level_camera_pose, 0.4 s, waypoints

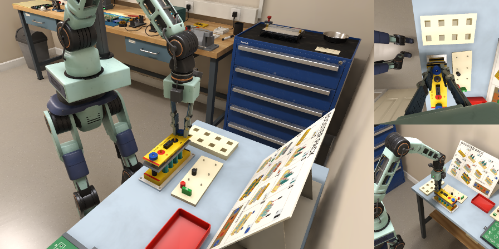R -6 525 745, 0 100 0, 93 0 -36, 24. Base. Camera 1488, 1 56 83, 100 -3 0
R498631436500600500593500464024 B500500500

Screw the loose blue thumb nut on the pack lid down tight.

R498631436500600500529500404014
